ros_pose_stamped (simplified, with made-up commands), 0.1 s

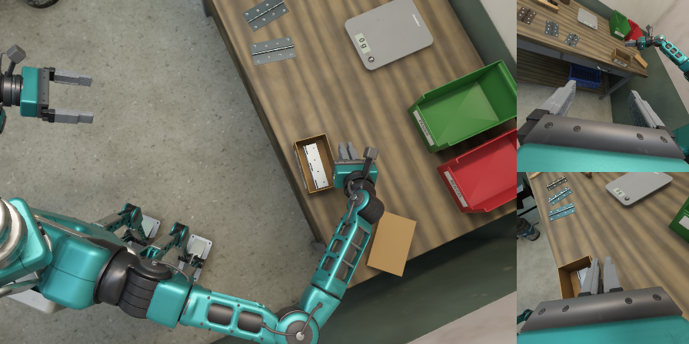R 505 -523 114, 69 31 -66, 39 -92 -3, 10. L 366 64 271, 35 -79 -50, -78 -54 32, 94. Camera 228 -395 1106, 14 6 -99, 36 -93 0
right_pose: {position: {x: 0.5054, y: -0.5227, z: 0.1136}, orientation: {x: -0.894, y: -0.174, z: -0.403, w: 0.094}}
right_gripper: {position: 0.0102}
left_pose: {position: {x: 0.3660, y: 0.0643, z: 0.2710}, orientation: {x: 0.801, y: -0.328, z: 0.361, w: 0.347}}
left_gripper: {position: 0.0940}

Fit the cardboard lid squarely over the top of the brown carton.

right_pose: {position: {x: 0.5206, y: -0.5456, z: 0.1224}, orientation: {x: -0.878, y: -0.115, z: -0.456, w: 0.090}}
left_pose: {position: {x: 0.3660, y: 0.0644, z: 0.2710}, orientation: {x: 0.801, y: -0.328, z: 0.361, w: 0.347}}
